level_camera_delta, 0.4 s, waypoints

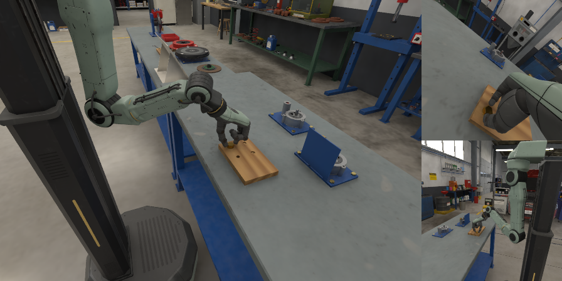R 79 474 634, 0 100 0, 92 0 38, 10, tips 19 36 148, 21 78 150, 8 52 89, -14 49 80. Base. Camera 518, 1 60 80, 100 -1 0

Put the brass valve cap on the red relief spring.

R501506500500500500490t501506498i501492498m500500497r500500497 B500500500
